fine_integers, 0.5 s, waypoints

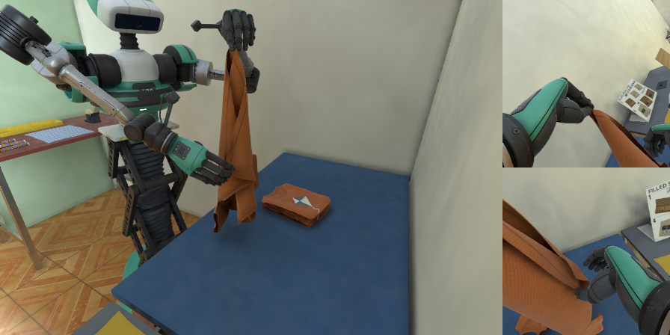R 605 -53 311, 12 81 -58, 98 -18 -4, 50, tips 15 15 124, 21 80 125, 4 79 125, -13 80 121, -28 82 110. L 570 25 594, 59 -39 -71, -58 41 -70, 0, tips 15 -43 124, 22 -49 125, 5 -50 126, -12 -47 122, -28 -49 109. Base. Camera 1094 -450 585, -64 65 -41, 71 70 1
60458,-5330,31070,-18189,-14839,-8998,4959,1506,1472,12390,2109,7953,12515,391,7907,12506,-1274,8006,12128,-2772,8192,10950,57017,2532,59439,-12144,23082,-9427,0,1450,-4274,12429,2193,-4918,12531,480,-5040,12579,-1237,-4740,12199,-2785,-4927,10943,0,0,0

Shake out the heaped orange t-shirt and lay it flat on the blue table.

60464,-4764,30870,-18176,-14828,-8976,4946,1520,1446,12390,2105,7973,12517,394,7914,12502,-1271,8025,12130,-2766,8211,10947,57010,2440,59492,-12126,23084,-9425,87,2201,-8799,9451,1779,-2276,11000,498,-3507,11692,-1234,-4811,12191,-2779,-4923,10943,0,1,0
